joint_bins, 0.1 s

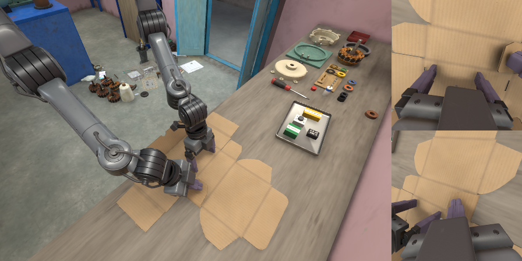R joints 37 -4 3 34 -33 -44 -1, 661 -66 820, 34 47 -82, 54 -81 -24, 0. L joints 30 -12 -23 45 13 -65 17, 599 35 798, 24 1 -97, 6 -100 0, 94. Torso joints 535. Base. Camera 827 -270 1409, -42 48 -77, 74 68 2

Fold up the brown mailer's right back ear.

130 130 122 124 124 133 132 12 128 128 128 128 128 128 128 255 128 128 128 128
